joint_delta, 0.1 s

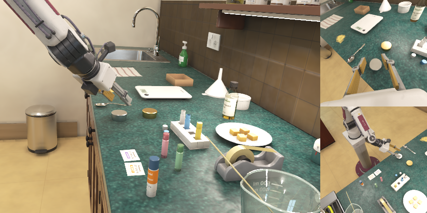R joints 2 25 114 -93 -36 -123, 616 137 76, 53 56 -63, 73 -68 1, 56. Camera 484 -735 359, 28 90 -32, 96 -27 9

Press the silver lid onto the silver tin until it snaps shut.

R518441493402479607519
